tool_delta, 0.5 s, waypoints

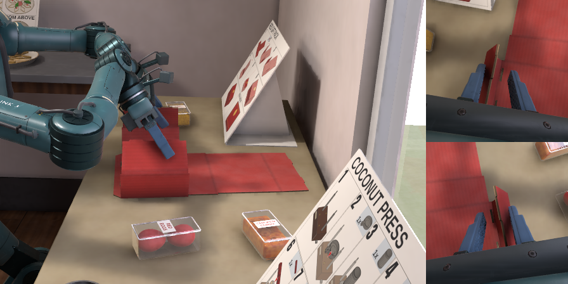R -80 474 1189, 56 81 -19, 12 -30 -95, 36. L -107 472 1407, 50 80 33, 13 31 -94, 36. Base. Camera 574, 1 35 94, 100 -3 0

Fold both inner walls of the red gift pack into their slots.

R500479499533500519527 L500521500468500480527 B500500500
